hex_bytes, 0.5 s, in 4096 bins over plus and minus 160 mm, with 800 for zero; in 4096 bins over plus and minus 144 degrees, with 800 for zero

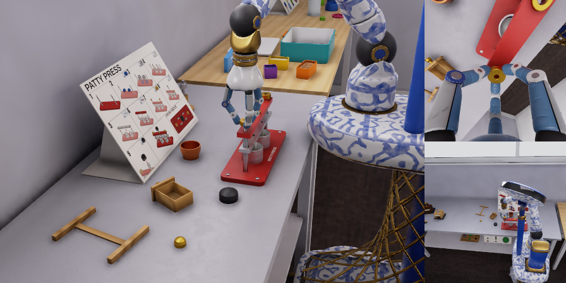R 67 505 1130, -1 100 0, 94 1 -34, 23, tips 0 -18 147, 19 11 146, -17 10 147. Base. Camera 669, -1 45 89, 100 3 0

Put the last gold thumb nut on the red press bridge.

7F7801876800800800F0F800800800800800800800800800800800800
